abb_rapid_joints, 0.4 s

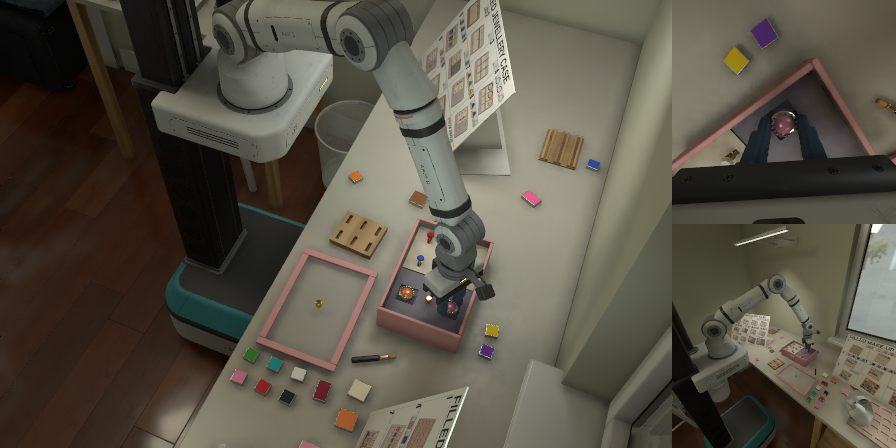R joints 25 56 92 -1 27 8, 604 -255 66, 7 -5 -100, -52 -86 0, 30. Torso joints 581. Base. Camera 677 -993 1279, -24 55 -80, 92 39 0
MoveAbsJ [24.8,56.2,91.7,-1.5,27.4,7.5], vmax, fine, tool0;
g_MoveTo 30.0;
Set_torso [581.1];
Set_base [0.0,0.0,0.0];

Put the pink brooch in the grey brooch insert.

MoveAbsJ [24.9,56.5,91.6,-1.5,27.2,7.5], vmax, fine, tool0;
g_MoveTo 45.0;
Set_base [-0.2,0.0,0.0];
